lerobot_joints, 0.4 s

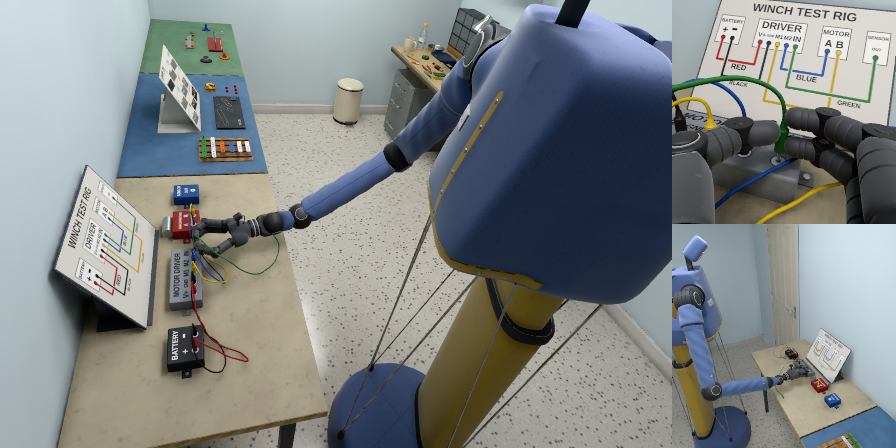R joints 12 35 -50 88 16 9 121, 819 -112 86, 85 53 -3, 53 -84 7, 3, tips 0 -15 158, 15 10 160, -15 11 160. Torso joints 932. Base. Camera 407 807 1017, -1 -77 -64, -99 -9 13
{"j1.pos": 12.4, "j2.pos": 34.6, "j3.pos": -50.0, "j4.pos": 88.2, "j5.pos": 15.8, "j6.pos": 9.0, "j7.pos": 121.5, "grip.pos": 2, "thumb_x.pos": 0.0, "thumb_y.pos": -15.0, "thumb_z.pos": 158.4, "index_x.pos": 15.2, "index_y.pos": 10.1, "index_z.pos": 159.7, "middle_x.pos": -15.2, "middle_y.pos": 11.3, "middle_z.pos": 160.3, "t1.pos": 931.5, "forward.pos": 0.0, "left.pos": 0.0, "turn_left.pos": 0.0}

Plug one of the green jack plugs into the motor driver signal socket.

{"j1.pos": 12.9, "j2.pos": 34.2, "j3.pos": -50.2, "j4.pos": 87.4, "j5.pos": 15.5, "j6.pos": 8.8, "j7.pos": 120.8, "grip.pos": 0, "thumb_x.pos": 0.0, "thumb_y.pos": -11.7, "thumb_z.pos": 156.7, "index_x.pos": 15.2, "index_y.pos": 8.3, "index_z.pos": 158.8, "middle_x.pos": -15.2, "middle_y.pos": 8.7, "middle_z.pos": 159.1, "t1.pos": 931.5, "forward.pos": -0.1, "left.pos": 0.0, "turn_left.pos": 0.0}
